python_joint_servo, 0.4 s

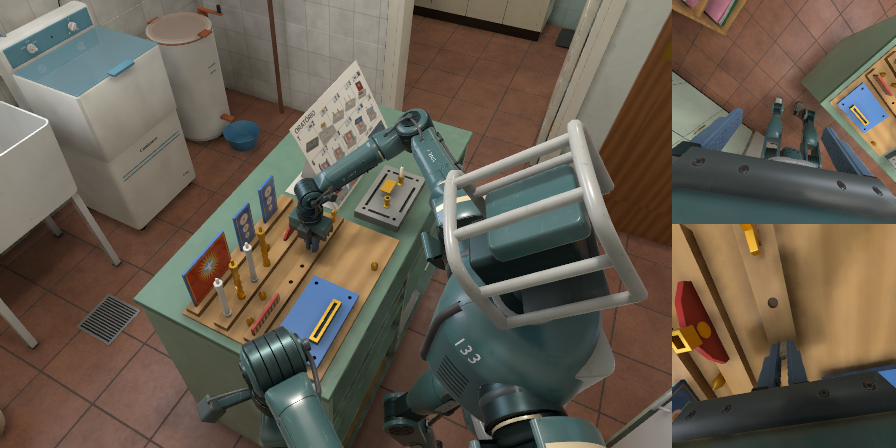R joints 95 85 -120 102 -95 65 -41, 359 -470 50, 0 0 -100, -86 51 0, 10. L joints 132 38 -102 103 -55 97 -116, 391 145 400, 0 0 -100, 0 -100 0, 110. Torso joints 436. Base. Camera 331 391 1108, -3 -66 -75, -100 5 -1
right.servo_j([1.660, 1.482, -2.100, 1.785, -1.666, 1.143, -0.712])
right.gripper.move(0.010)
left.servo_j([2.295, 0.659, -1.772, 1.791, -0.965, 1.697, -2.027])
left.gripper.move(0.110)
torso.move(0.436)
base.move(0.000, 0.000, 0.000)

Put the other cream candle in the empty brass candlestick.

right.servo_j([1.680, 1.500, -2.077, 1.802, -1.662, 1.185, -0.716])
right.gripper.move(0.000)
